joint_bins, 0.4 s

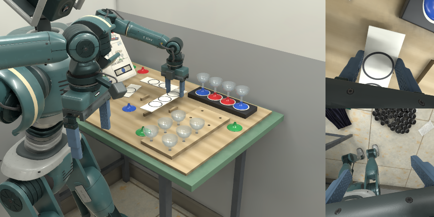R joints -10 126 36 122 -49 88 -134, 319 -267 357, 0 0 -100, 0 -100 0, 110. L joints 95 117 -114 109 -99 73 -110, 210 567 61, 1 0 -100, 97 -24 1, 57. Torso joints 444. Base. Camera 719 -872 807, -32 82 -48, 93 36 -1

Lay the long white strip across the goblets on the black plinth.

128 128 128 128 128 128 128 255 141 116 162 115 136 173 226 107 128 128 128 128
